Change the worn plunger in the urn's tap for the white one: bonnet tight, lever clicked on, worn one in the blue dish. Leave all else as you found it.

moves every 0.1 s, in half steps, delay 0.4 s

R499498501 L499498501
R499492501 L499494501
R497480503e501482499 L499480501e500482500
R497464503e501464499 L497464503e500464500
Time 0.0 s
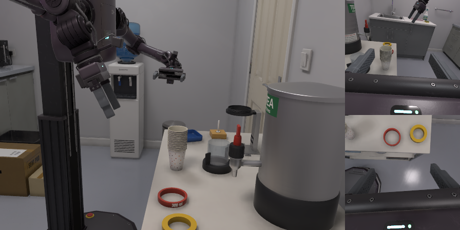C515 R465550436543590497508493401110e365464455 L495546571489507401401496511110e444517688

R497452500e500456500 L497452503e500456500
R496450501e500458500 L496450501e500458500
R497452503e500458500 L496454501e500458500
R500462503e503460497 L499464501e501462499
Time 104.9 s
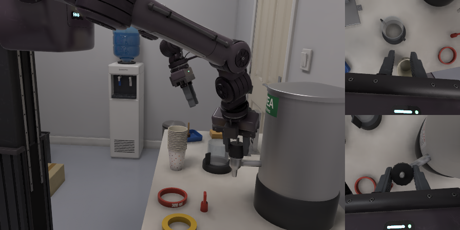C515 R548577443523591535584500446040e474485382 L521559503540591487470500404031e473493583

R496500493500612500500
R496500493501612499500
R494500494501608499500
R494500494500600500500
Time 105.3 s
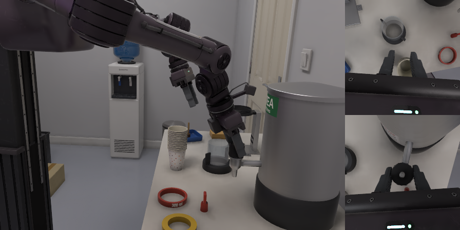C515 R549577442542591506516500401040e471493381 L521559503540591487470500404031e473493583

R494500494500592500500
R496498496501586499500
R497498497500580497500e510472612
R494500497500560500500e503474588
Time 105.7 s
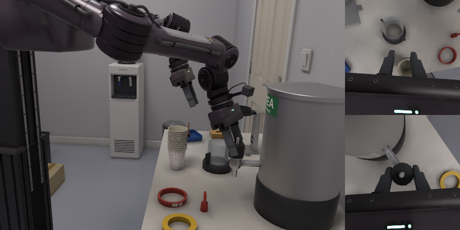C515 R549577441533591473437500422040e476500400 L521559503540591487470500404031e473493583

R494500497500530500500
R496500498500508500510
hold
R496500498
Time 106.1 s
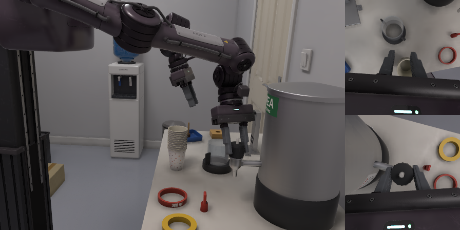C515 R548577440511590459403500474040e480497425 L521559503540591487470500404031e473493583

hold
hold
hold
R496496498501484499500
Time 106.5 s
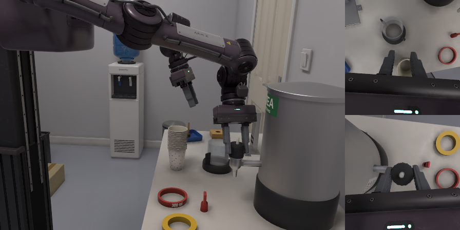C515 R548577440508590458402500482040e480495430 L521559503540591487470500404031e473493583

R499496499501456499500
R499498496500436500500
R497498497500422500500
R497498500500410500500
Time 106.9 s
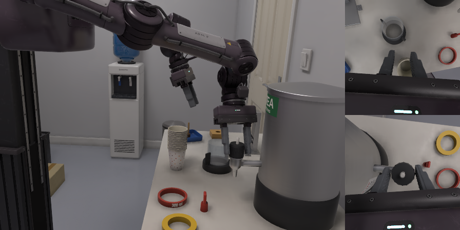C515 R548578440508591458402500480050e480495430 L521559503540591487470500404031e473493583

R498498504500402500500
R500498506500394500500
R498498507501390499500
R498496507503390500500
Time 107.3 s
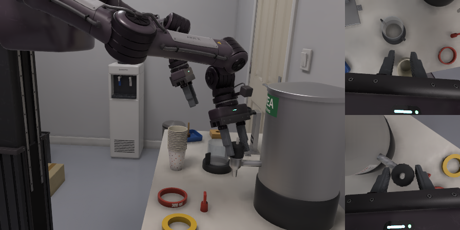C515 R549577440528590468425500434050e478502412 L521559503540591487470500404031e473493583

R500494506503388500500
R500496506501388499500
R498496507501390499500
R497496506501390499500e528456518
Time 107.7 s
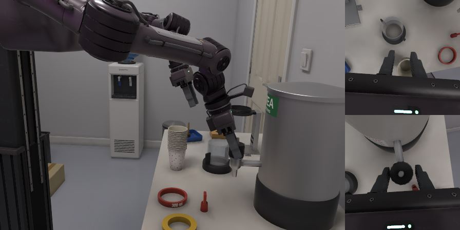C515 R548578441542591498497499400050e472499388 L521559503540591487470500404031e473493583

R496496504501398499500
R497494503501412499460
R494496503500442500460
R496496501500478500460
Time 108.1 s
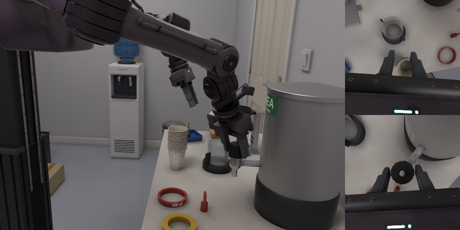C515 R548578442532591528566500425050e470492379 L521559502540591488470500404031e473493583

R494498500500496500460
R496498498500502500490
R496498498500526500490
R499498499500558500490
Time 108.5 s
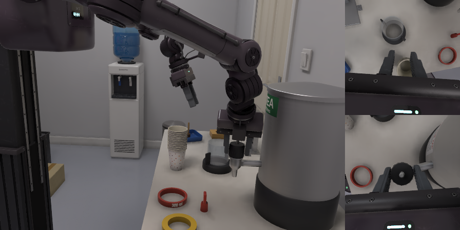C515 R548578443508591541598500481040e477484387 L521559503540591487470500404031e473493583

R500498497500584500500
R500498497500602500500
R500498494500610500500
R500498494501612501500
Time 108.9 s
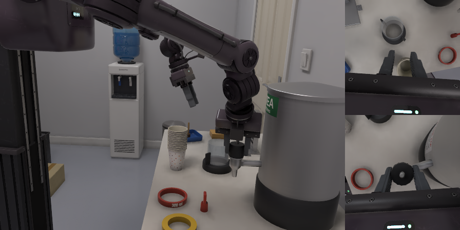C515 R548578443512591541596499473040e476485385 L521559503540591487470500404031e473493583

R499498493501612501500
R497498494500612500500
R496498493500610500500
R496498493500610500500
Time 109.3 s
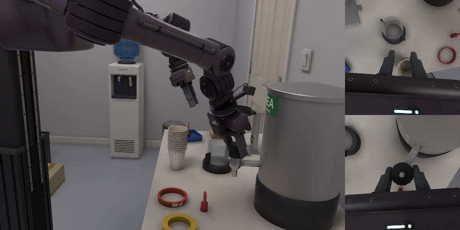C515 R549578442536591522553499415040e470492379 L521559503540591488470500404031e473493583

R496498493500606500500
R494498494501598499500
R496498496501592499500
R497496494501586499500e515472618
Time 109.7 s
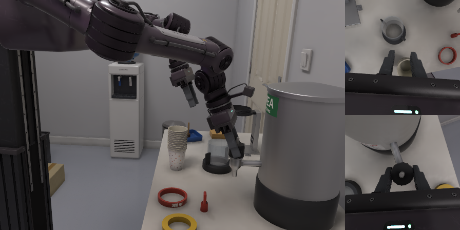C515 R549578441539591483461500408040e473499391 L521559503540591488470500404031e473493583

R494498497500568500500e507472592
R494498497500536500500
hold
hold
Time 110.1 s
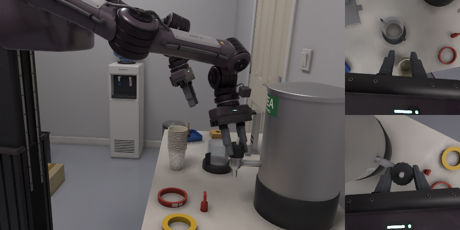C515 R548578440517591461409500459040e479500417 L521559503540591487470500404031e473493583

hold
R496498498500500500510
hold
hold
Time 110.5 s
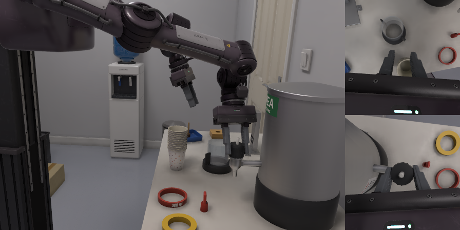C515 R548578440508590458402500482040e479497429 L521559503540591487470500404031e473493583

hold
hold
hold
R497496497501488499500
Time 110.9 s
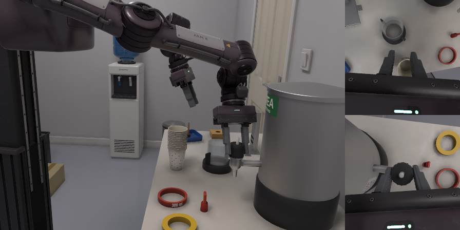C515 R548578440508590458402500482040e479496429 L521559503540591487470500404031e473493583

R499496496501458499500
R499498496500434500500
R497500497500418500500
R497500500500410500500
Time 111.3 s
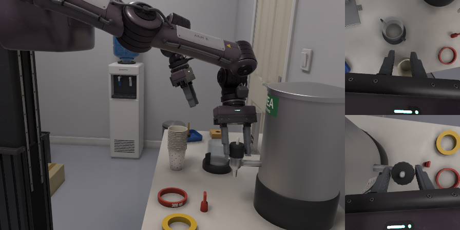C515 R548578441508591458402500480050e479496429 L521559503540591487470500404031e473493583

R497498503500402500500
R498496507500396500500
R500496508501392499500
R498498507503390500500
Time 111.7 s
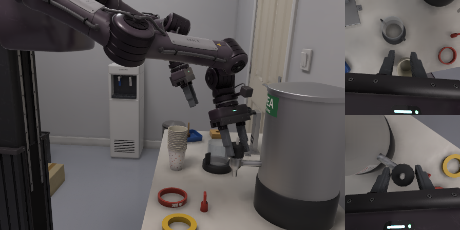C515 R549578440526590466420500440050e477503412 L521559503540591487470500404031e473493583

R500496506503388500500
R500494506501388499500
R500494506501388499500
R497496506501388499500e529454516
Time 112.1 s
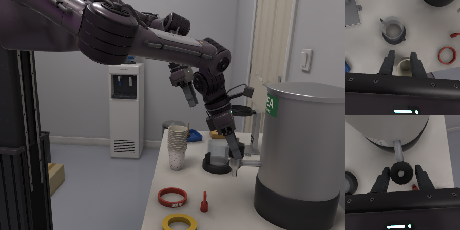C515 R548578441542591498497499400050e471501388 L521559503540591487470500404031e473493583

R497496506501398499500
R496494501500412500460
R494496503501442501460
R496496501500478500460
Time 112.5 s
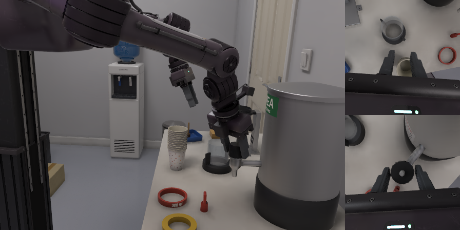C515 R548578442528591531574500432050e469493379 L521559502540591488470500404031e473493583

R494498500500496500500
R494498497501500499460
hold
R496498498500502500500
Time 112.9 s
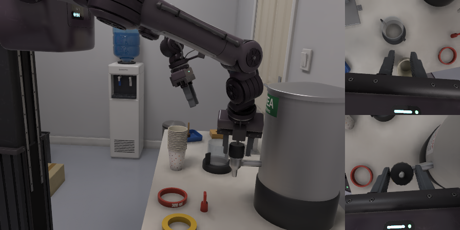C515 R548578443509591541598500480050e477485387 L521559503540591487470500404031e473493583

R497498497500526500500
R499498496500558500500
R499498496500578500500
R499498496500586500500
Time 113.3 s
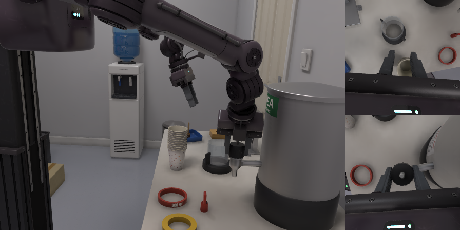C515 R548578443508591542598500482040e477485388 L521559503540591487470500404031e473493583

R499498496500588500500
R497498494500588500500
R497498494500588500500
R497498494500588500500
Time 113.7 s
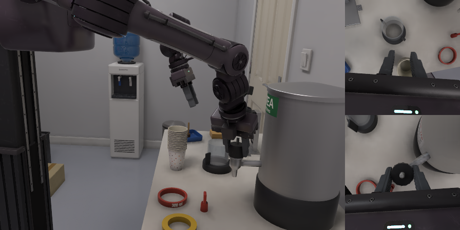C515 R548578443526591534580500440040e472489380 L521559503540591487470500404031e473493583

R496498493500588500500
R494498494500588500500
R494498494500588500500
R494498494500588500500
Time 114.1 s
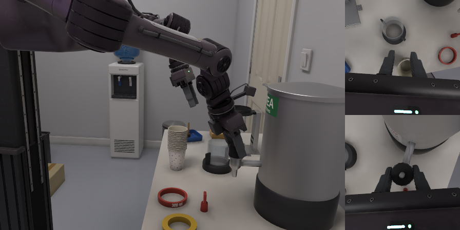C515 R549578442541591510525500403040e469495380 L521559503540591487470500404031e473493583

R493498496500576500500
R493498496500558500500
R494498497500548500500
R494498497500546500500
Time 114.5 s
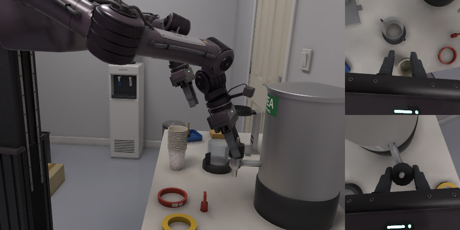C515 R549578441539590482459500409040e473501393 L521559503540591487470500404031e473493583

R494498497500546500500
R494500497500548500500
R496500496500536500500
R496500496500518500500
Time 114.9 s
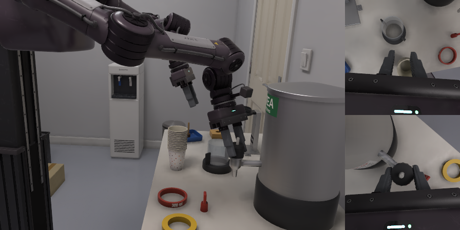C515 R548578440529590469426500432040e477503408 L521559503540591487470500404031e473493583

hold
hold
R497498497500506500516
hold
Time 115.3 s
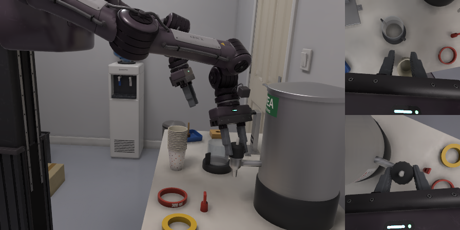C515 R548578441519590462410500456041e478500419 L521559503540591487470500404031e473493583

hold
hold
R496498498
hold
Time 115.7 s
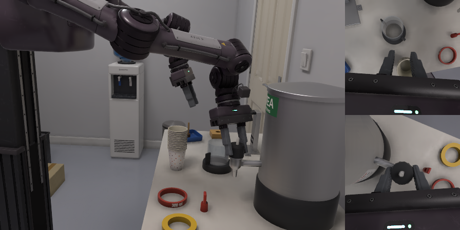C515 R548578441518590461410500457040e479500420 L521559503540591487470500404031e473493583

hold
hold
R494486503500496500500
R491476511501494499500
R490478521501488499500e485532495
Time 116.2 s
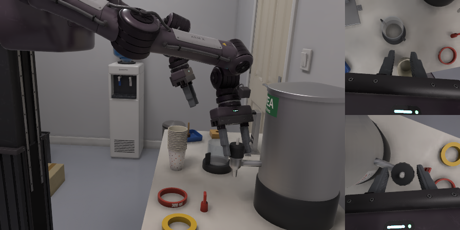C515 R548578440517590461409500459056e479500420 L521559503540591487470500404031e473493583

R488480508500486500500e465568498
R487480493499488501500e465562498
R490480490500488500500e472540499
R492482500499488499500e477530502
R490482504499486499500e477530505
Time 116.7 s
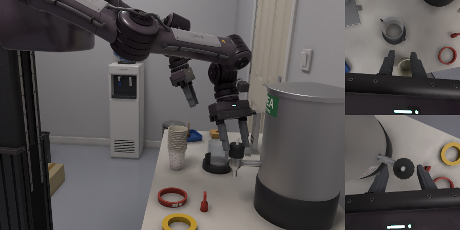C515 R547574444520591463411501454056e477503419 L521559503540591487470500404031e473493583

R486474508500480500500e469538510
R480466511500472500486e457546516
R466480505499474499500e450548509
R452504499499480499500e445548494
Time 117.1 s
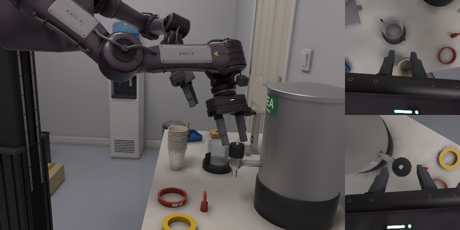C515 R546571443523591464416500446056e470514419 L521559503540591487470500404031e473493583

R441530493500480500500e443546466
R437552486500476500500e447536429
R442566483500464500500e463514386
R451574477500454500500e483480351
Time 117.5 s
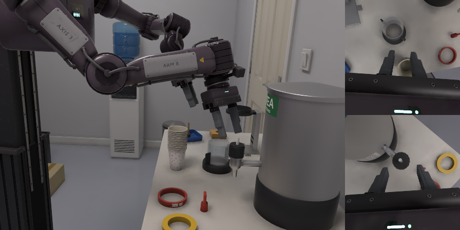C515 R542566445529590469427500432056e460525423 L521559503540591487470500404031e473493583

R460580472501448501500e499448342
R464584471501444501500e502432360
R470576471501448501500e494438395
R475562474503454500500
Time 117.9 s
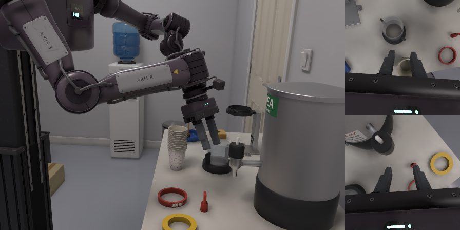C515 R529576443536590475443500418042e448533408 L521559503540591487470500404031e473493583

R483546483501466499500
R489530488500478500500
R495516491500488500500
R499504496
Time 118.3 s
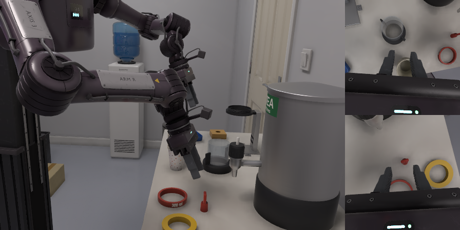C515 R522593438541590489475499403042e446521379 L521559502540591488470500404031e473493583

hold
hold
hold
hold
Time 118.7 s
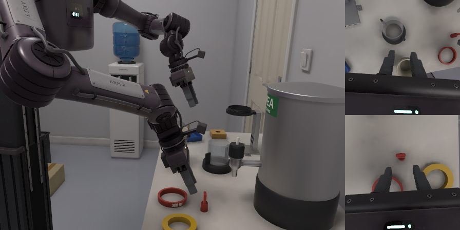C515 R519602434542591499498500400042e445517372 L521559503540591488470500404031e473493583

hold
R500498500
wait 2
R510510499
R521522502
R530530502
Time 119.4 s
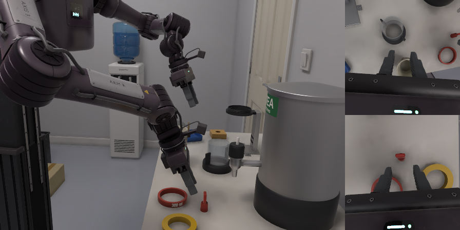C515 R519602434543590499498500400042e445517372 L521559503540591488470500404031e473493583

R532538502
R525540501500502500500
R517536500
R511526500
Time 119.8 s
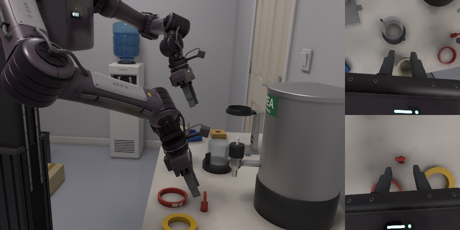C515 R522605434543590499498500400042e446517374 L521559503540591488470500404031e473493583

R507518499
hold
R499500499
R499498499500500500460
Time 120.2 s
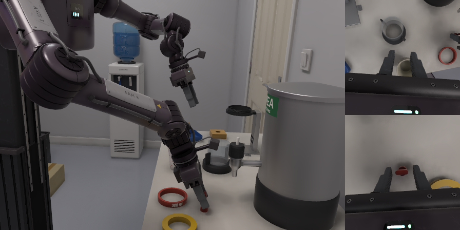C515 R527612435542591499498500400042e450520380 L521559503540591488470500404031e473493583

R499498499500500500460
R497498500501500499460
hold
R496500498500500500469
R499498499
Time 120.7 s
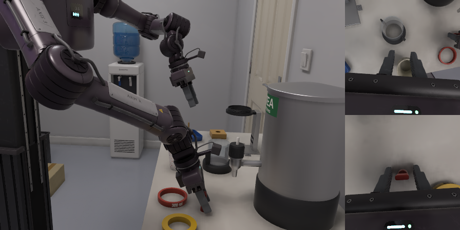C515 R529616435542591499498500400042e451520382 L521559503540591487470500404031e473493583

hold
hold
hold
hold
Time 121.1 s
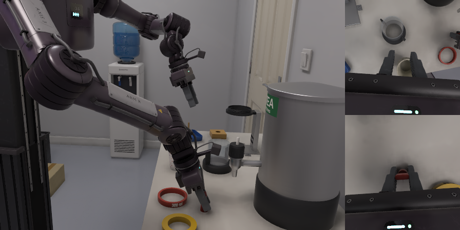C515 R529616435543590499498500400021e451520382 L521559503540591488470500404031e473493583

hold
R497482500
R497464500
R500438500
R503418503
R508406506
R510402507
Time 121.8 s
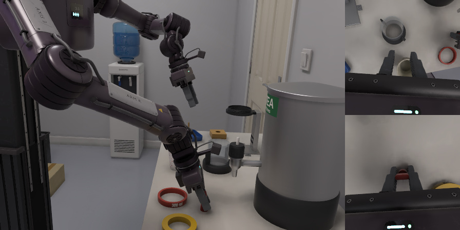C515 R529614435543590499498500400021e451520381 L521559503540591487470500404031e473493583

R514400509
R517400512
R518402516
R521406516
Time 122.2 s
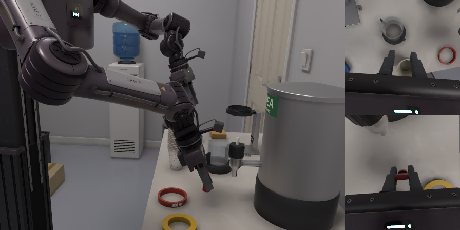C515 R530598435543590499498500400021e451516377 L521559503540591487470500404031e473493583

R521416516
R519432515e543472525
R514452512e536470515
R508470509e525474509
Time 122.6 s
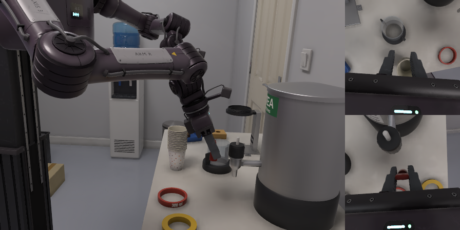C515 R534576438543590499498500400021e456513379 L521559503540591488470500404031e473493583

R503484503
hold
hold
R497498500
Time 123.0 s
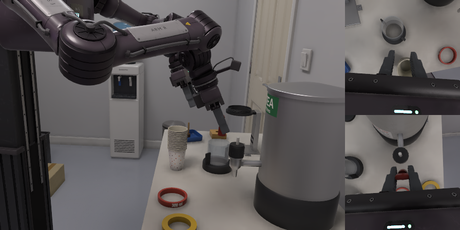C515 R539561441543590499497500400021e464508383 L521559503540591487470500404031e473493583

R500500500
R511500500e511486503
R524500499e518476505
R537502498e519480512
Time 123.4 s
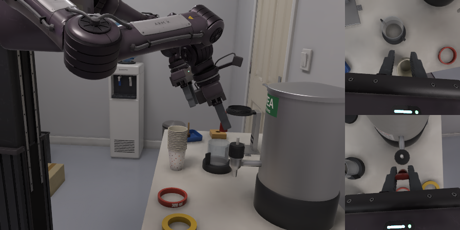C515 R539559442543591499498500400021e465506384 L521559503540591487470500404031e473493583

R544506497
R531510498
R513516499
R503520500
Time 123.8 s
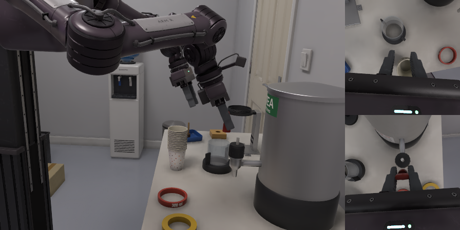C515 R541559442543590499497500400021e467504384 L521559503540591488470500404031e473493583

R497520500
R496520498
R499518499
R499510499
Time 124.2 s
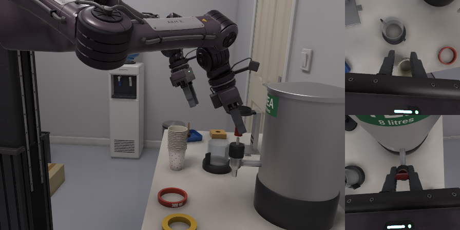C515 R550562442542591499497500400021e469502386 L521559503540591487470500404031e473493583

hold
hold
hold
R499500499
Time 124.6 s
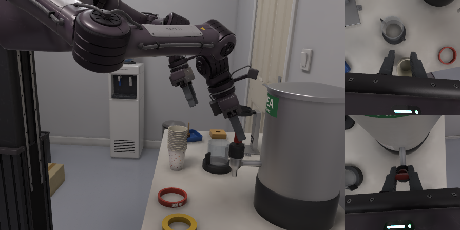C515 R550566442542591499497500400021e469504387 L521559503540591488470500404031e473493583

R500504500
R499508501
R497510500
R499514499
R499518499
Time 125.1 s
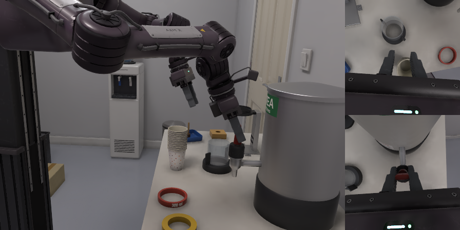C515 R550568442542591499498500400021e468504387 L521559503540591487470500404031e473493583

R499522499
R499526499
R501500499500500500500
R500500500
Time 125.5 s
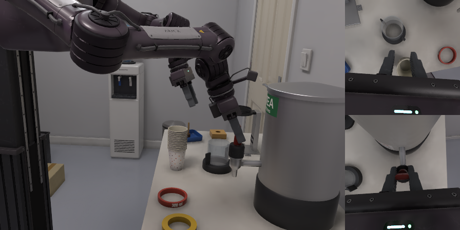C515 R550568442543590499497500400021e468504387 L521559503540591487470500404031e473493583

hold
hold
hold
hold
